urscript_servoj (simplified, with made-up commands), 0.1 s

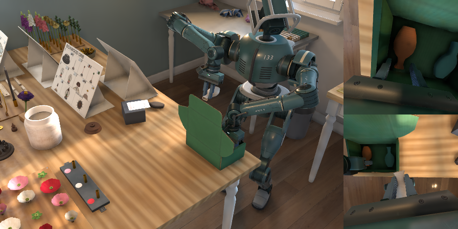R joints 130 34 -112 120 -72 75 -99, 392 -108 219, 21 -1 -98, -4 -100 0, 21. L joints 98 22 -113 89 99 -70 49, 483 82 40, 0 0 -100, -26 -97 0, 50. Torso joints 298. Base. Camera 1647 609 1109, -66 -49 -57, -60 80 0
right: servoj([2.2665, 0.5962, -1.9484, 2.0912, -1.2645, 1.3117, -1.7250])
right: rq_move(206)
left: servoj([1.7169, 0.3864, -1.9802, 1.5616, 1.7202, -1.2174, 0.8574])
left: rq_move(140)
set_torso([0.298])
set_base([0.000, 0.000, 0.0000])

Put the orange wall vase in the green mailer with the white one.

right: servoj([2.1795, 0.4590, -1.9801, 1.9497, -1.3341, 1.2560, -1.6616])
right: rq_move(228)
left: servoj([1.8055, 0.4089, -1.9439, 1.5818, 1.7930, -1.2933, 0.8294])
